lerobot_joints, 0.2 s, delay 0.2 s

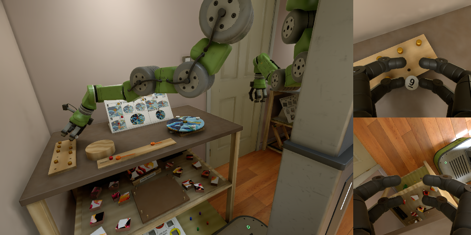R joints 37 -36 93 54 124 143 -63, 369 -414 926, 0 0 -100, -86 51 0, 30, tips 18 -23 131, 18 23 131, -18 23 131, -18 -23 131. L joints 32 31 44 10 -9 -62 149, 631 637 896, 28 57 -77, 90 -44 0, 17, tips 19 17 131, 18 -16 130, -18 -18 132, -18 18 132. Torso joints 715. Base. Camera -230 537 1211, 81 -47 -34, -51 -86 -5
{"right_j1.pos": 37.4, "right_j2.pos": -36.4, "right_j3.pos": 93.2, "right_j4.pos": 53.8, "right_j5.pos": 124.0, "right_j6.pos": 143.0, "right_j7.pos": -63.0, "right_grip.pos": 24, "right_thumb_x.pos": 18.4, "right_thumb_y.pos": -22.8, "right_thumb_z.pos": 130.7, "right_index_x.pos": 18.4, "right_index_y.pos": 23.0, "right_index_z.pos": 130.5, "right_middle_x.pos": -18.4, "right_middle_y.pos": 22.9, "right_middle_z.pos": 130.5, "right_ring_x.pos": -18.4, "right_ring_y.pos": -22.8, "right_ring_z.pos": 130.7, "left_j1.pos": 31.6, "left_j2.pos": 31.4, "left_j3.pos": 44.5, "left_j4.pos": 9.5, "left_j5.pos": -8.5, "left_j6.pos": -61.8, "left_j7.pos": 148.5, "left_grip.pos": 13, "left_thumb_x.pos": 18.5, "left_thumb_y.pos": 16.8, "left_thumb_z.pos": 130.7, "left_index_x.pos": 18.4, "left_index_y.pos": -16.1, "left_index_z.pos": 130.4, "left_middle_x.pos": -18.4, "left_middle_y.pos": -18.2, "left_middle_z.pos": 132.0, "left_ring_x.pos": -18.4, "left_ring_y.pos": 18.1, "left_ring_z.pos": 131.7, "t1.pos": 714.9, "forward.pos": 0.0, "left.pos": 0.0, "turn_left.pos": 0.0}

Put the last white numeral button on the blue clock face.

{"right_j1.pos": 37.3, "right_j2.pos": -36.3, "right_j3.pos": 93.1, "right_j4.pos": 53.7, "right_j5.pos": 124.0, "right_j6.pos": 143.0, "right_j7.pos": -62.9, "right_grip.pos": 24, "right_thumb_x.pos": 18.4, "right_thumb_y.pos": -22.8, "right_thumb_z.pos": 130.7, "right_index_x.pos": 18.4, "right_index_y.pos": 23.1, "right_index_z.pos": 130.2, "right_middle_x.pos": -18.4, "right_middle_y.pos": 23.0, "right_middle_z.pos": 130.3, "right_ring_x.pos": -18.4, "right_ring_y.pos": -22.3, "right_ring_z.pos": 130.9, "left_j1.pos": 25.1, "left_j2.pos": 0.2, "left_j3.pos": 71.3, "left_j4.pos": 19.8, "left_j5.pos": -6.9, "left_j6.pos": -65.8, "left_j7.pos": 146.8, "left_grip.pos": 13, "left_thumb_x.pos": 18.5, "left_thumb_y.pos": 16.9, "left_thumb_z.pos": 130.2, "left_index_x.pos": 18.4, "left_index_y.pos": -16.2, "left_index_z.pos": 130.1, "left_middle_x.pos": -18.4, "left_middle_y.pos": -15.7, "left_middle_z.pos": 130.8, "left_ring_x.pos": -18.4, "left_ring_y.pos": 15.6, "left_ring_z.pos": 130.7, "t1.pos": 714.9, "forward.pos": 0.0, "left.pos": 0.0, "turn_left.pos": 0.0}
